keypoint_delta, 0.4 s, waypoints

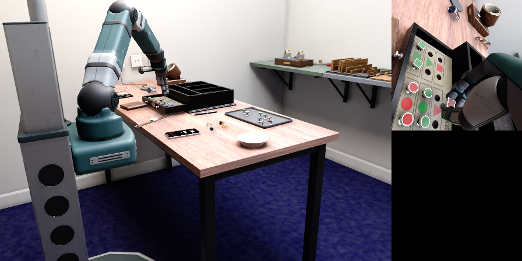R -165 337 1649, 18 98 6, -2 -5 100, 7, tips 15 34 124, 21 59 126, 4 52 124. Base. Camera 419, -1 31 95, 100 3 0

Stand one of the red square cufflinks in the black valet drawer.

R477515563501500510499501497t501506498i500494498m500500500 B500500500
